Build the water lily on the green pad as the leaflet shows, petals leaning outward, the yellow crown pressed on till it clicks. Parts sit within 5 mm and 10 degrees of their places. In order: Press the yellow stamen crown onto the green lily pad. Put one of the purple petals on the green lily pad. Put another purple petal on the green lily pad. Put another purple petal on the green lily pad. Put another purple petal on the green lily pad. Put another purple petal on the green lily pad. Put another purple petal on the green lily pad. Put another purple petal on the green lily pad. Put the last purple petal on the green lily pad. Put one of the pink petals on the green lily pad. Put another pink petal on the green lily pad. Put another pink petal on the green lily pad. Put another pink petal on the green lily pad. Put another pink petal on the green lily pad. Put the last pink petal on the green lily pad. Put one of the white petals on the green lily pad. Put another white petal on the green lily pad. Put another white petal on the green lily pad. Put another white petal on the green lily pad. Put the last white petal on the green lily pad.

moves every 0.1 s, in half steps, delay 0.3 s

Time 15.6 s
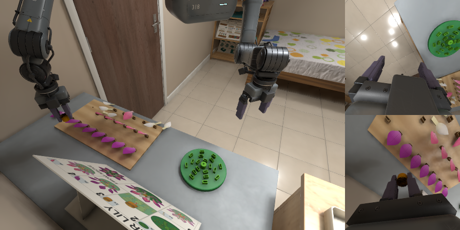C542 R391614376500600500590500544028e403495432 L575607373500600500405500468094e590583457

B484487550
B488491537
B494495518
hold
hold
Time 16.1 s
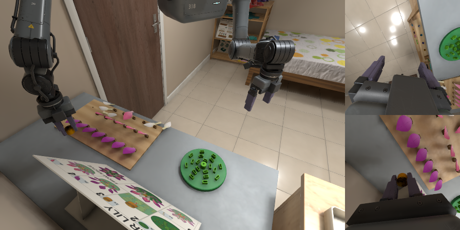C542 R405614358500600500580500560028e407495414 L587607387500600500413500452094e586583472

hold
hold
hold
hold
R522504497500498500500
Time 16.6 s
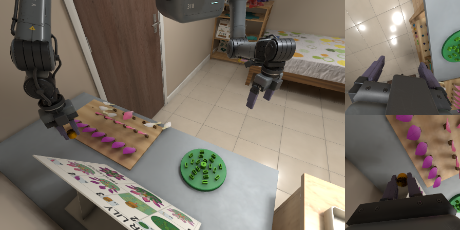C542 R408614354500600500578500562028e408495411 L588607390500600500414500449094e585583475

R548508494500496500500
R578512491500494500500
R598514489500492500500
R612516487500490500500
R618518486500488500500
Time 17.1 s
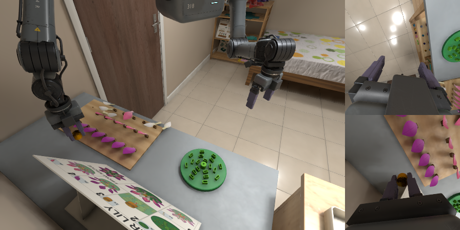C542 R415615353500600500577500564028e408496411 L588607390500600500414500449094e585583475

R619518484500488500500
R620518486500488500500
R620520486500490500500e550614468
R621520483500490500500e563576453
R621518483500488500500e571546443
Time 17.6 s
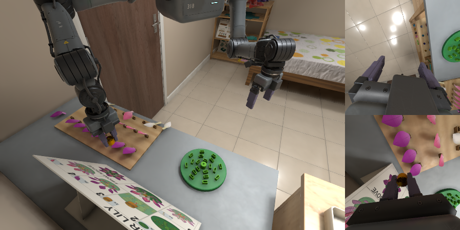C542 R446620350500600500570500571028e409519408 L588607390500600500414500449094e585583475

R619516484500488500500e573528443
R620516486500490500500e579516441
R620518486500490500500e584506443
R621518483500488500500e592498443
R621516483500490500500e595490448
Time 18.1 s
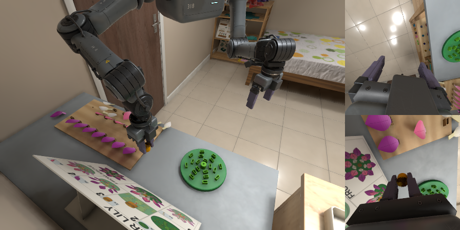C542 R479625346500600500562500578028e426539396 L588607390500600500414500449094e585583475

R618516486500490500500e602482451
R614518487500490500500e602480461
R599516486498490500500e596490472
R581516488498492500500
R556518494500494500500
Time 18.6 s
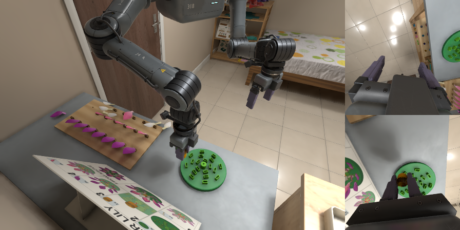C542 R512630342499600500554500584028e452538381 L588607390500600500414500449094e585583475

R534518497
R516516498
R504512501
R500506500
R498502500
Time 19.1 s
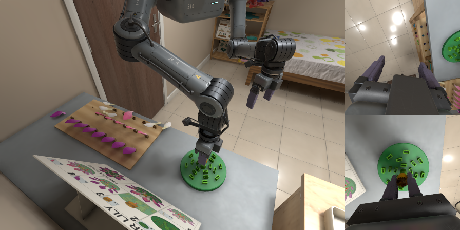C542 R529634340499600500549500587028e472538377 L588607390500600500414500449094e585583475

hold
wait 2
R500506500
R500512500
R500516500
R500514500
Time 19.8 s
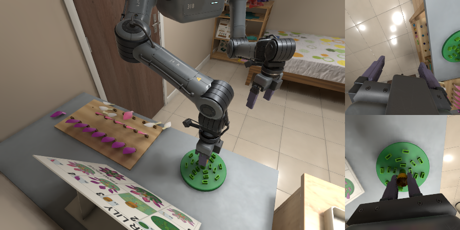C542 R529636340499600500549501587028e473539377 L588607390500600500414500449094e585583475

R500512500
R500510500
R500508500
R500506500
R500510500
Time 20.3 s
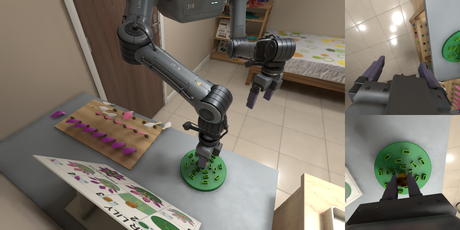C542 R529639340499600500549500587028e474541378 L588607390500600500414500449094e585583475

R498512500
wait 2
R498504500
R498498500
R498496500
hold
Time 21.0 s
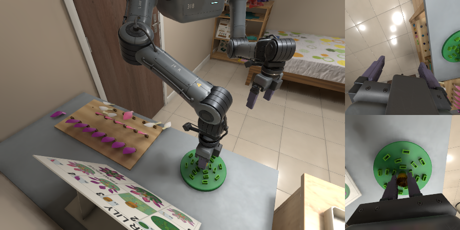C542 R530640340499600500549500587028e475541378 L588607390500600500414500449094e585583475

hold
hold
R500496500500500500514
hold
hold
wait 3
